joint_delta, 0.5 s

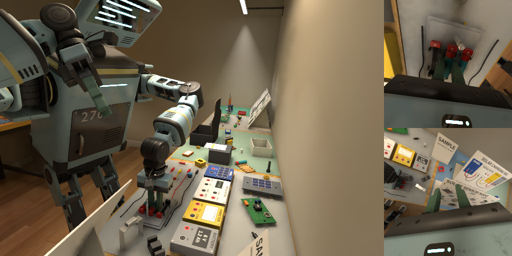R joints 106 53 -50 128 -107 107 11, 466 -251 404, 62 1 -79, 63 -61 49, 36. L joints 107 0 -117 85 -90 63 13, 424 -47 26, 0 0 -100, -96 -29 0, 17. Torso joints 461. Base. Camera 870 -529 505, -52 81 -29, 83 55 5

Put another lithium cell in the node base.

R501499500501501501501500 L498499499497500499498515 B500500500
